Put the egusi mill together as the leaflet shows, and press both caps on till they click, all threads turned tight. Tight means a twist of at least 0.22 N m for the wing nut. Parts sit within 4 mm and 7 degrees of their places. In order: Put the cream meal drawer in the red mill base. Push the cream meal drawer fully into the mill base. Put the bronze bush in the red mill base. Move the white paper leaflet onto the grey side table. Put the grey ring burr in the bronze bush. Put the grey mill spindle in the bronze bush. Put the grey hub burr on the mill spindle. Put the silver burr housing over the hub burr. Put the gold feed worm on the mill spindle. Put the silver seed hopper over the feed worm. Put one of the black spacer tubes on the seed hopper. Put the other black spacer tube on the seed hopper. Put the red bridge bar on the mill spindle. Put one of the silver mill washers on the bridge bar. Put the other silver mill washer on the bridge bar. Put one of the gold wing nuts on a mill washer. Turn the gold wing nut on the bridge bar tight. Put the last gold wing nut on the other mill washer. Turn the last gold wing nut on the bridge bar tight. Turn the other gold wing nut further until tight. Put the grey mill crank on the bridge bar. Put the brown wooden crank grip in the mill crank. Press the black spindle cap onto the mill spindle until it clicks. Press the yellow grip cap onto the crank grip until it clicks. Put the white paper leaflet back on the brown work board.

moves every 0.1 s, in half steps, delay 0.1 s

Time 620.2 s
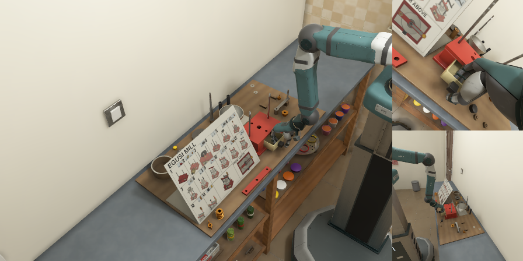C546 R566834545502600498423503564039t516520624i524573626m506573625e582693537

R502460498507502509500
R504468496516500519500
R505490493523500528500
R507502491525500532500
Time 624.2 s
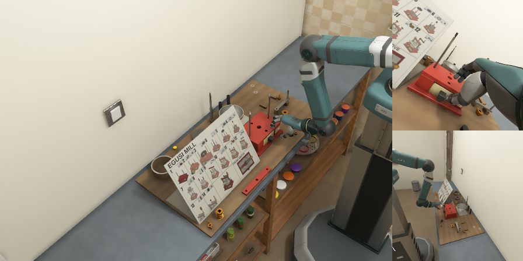C546 R564819548460590519443459571047t515516624i524578626m506578625e584699538

R534498481446522481500
R533500483454522480500
R525500488464518483500
R517498492477512488500
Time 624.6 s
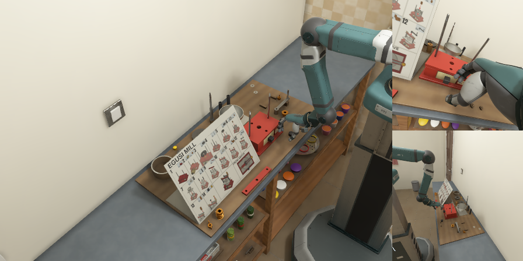C546 R572819543473596492452494588048t515516624i524578625m506578625e584686541

R508498497488506495500
R502500500496502498500
hold
hold
R500500500500500500500
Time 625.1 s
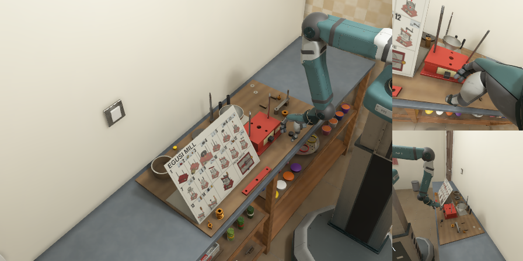C546 R573819543475596488455500589048t515516624i524578625m506578625e585684541

B506500500
B516500500
B527500500
B538500501
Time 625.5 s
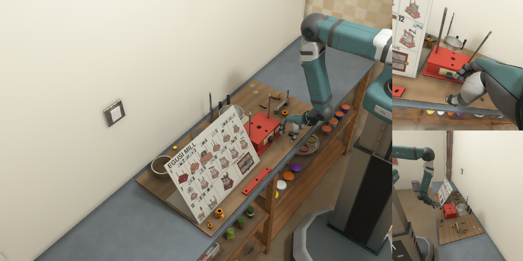C546 R569819538475596487455500589048t515516624i524578625m506578625e581684537

B547500501
B555500501
B561500501
B566500501
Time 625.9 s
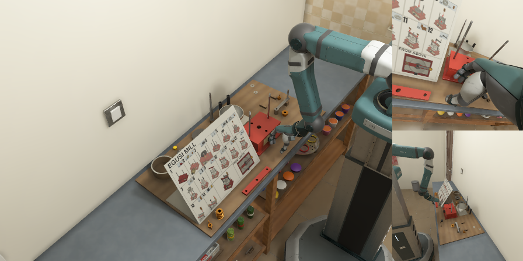C546 R551819519475596487454500589048t515516624i524578625m506578625e565684520

B568500501
B569500501
B567500501
B562500501
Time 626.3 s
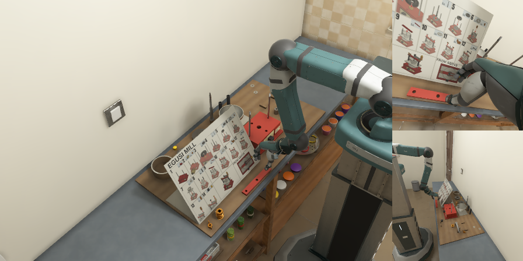C546 R531819497475596488454500589048t515516624i524578625m506578625e546684498

B556500501
B550500500
B541500500
B530500500
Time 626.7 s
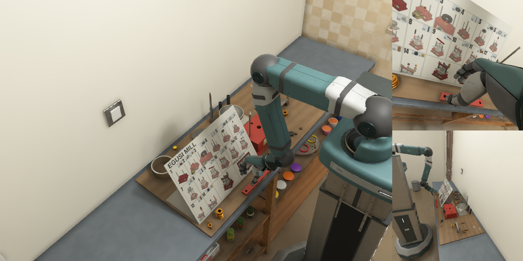C546 R519819484475596488454500589048t515516624i524578625m506578625e531684483

B519500501
B508500500
B501500495
B499500485
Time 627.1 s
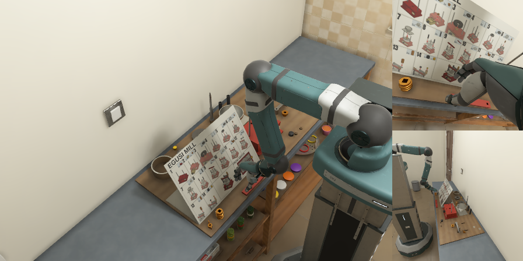C546 R516819480475596488454500589048t515516624i524578625m506578625e528684479

B500500473
R500500500 B500500462
B500500452
B500500444
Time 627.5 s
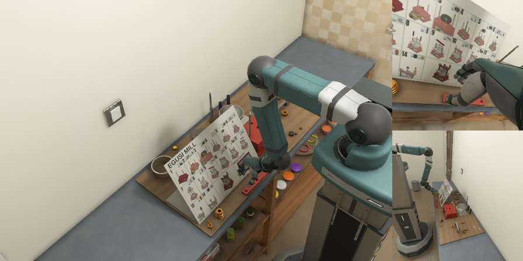C546 R522819489474596490464500593048t515516624i524578625m506578625e534684486

B500500436
B500500430
R500500500 B500500424
B500500421
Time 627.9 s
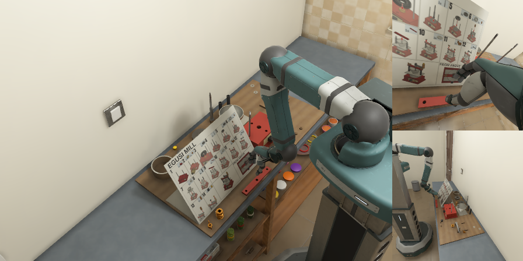C546 R535819504473596496483500599048t515516624i524578625m506578625e546684499

B500500419
B500500418
B500500418
B500500421
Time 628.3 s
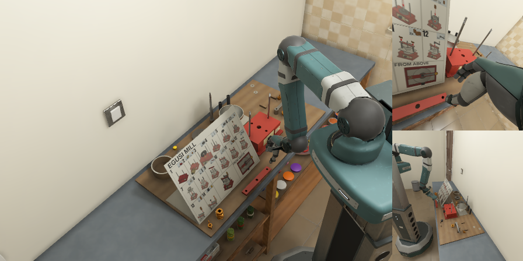C546 R554819518472596502507500600048t515516624i524578625m506578625e563684510

B500500426
B500500431
B500500437
B500500446
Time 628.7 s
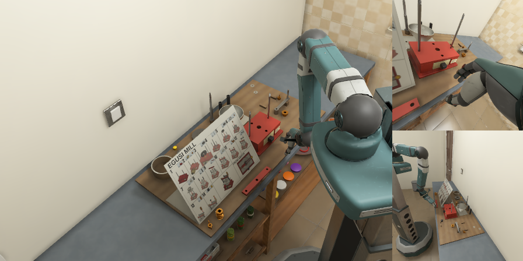C546 R572819526473596508528500596048t515516624i524578625m506578625e580684516

B500500455
B500500465
B500500475
B500500486
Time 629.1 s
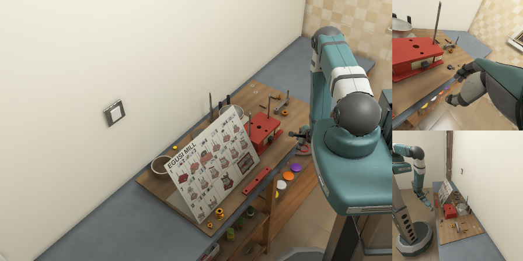C546 R583819528474596511538500592048t515516624i524578625m506578625e589684518

R498500499
hold
hold
hold
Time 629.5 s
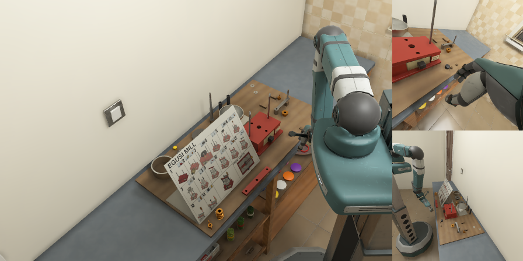C546 R583819528474596511539500592048t515516624i524578625m506578625e590684518

R500502524
R500504552
R503506580
R504508598
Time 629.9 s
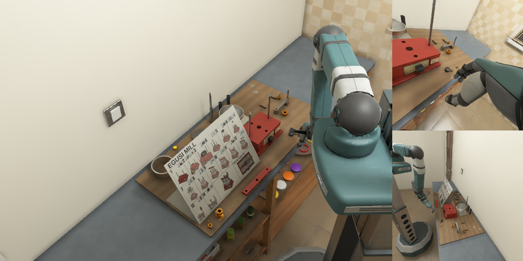C546 R584820538474596511539500592048t515516624i524578625m506578625e590683518

R504508613
R504508620500498500500
R503508624
R504510623
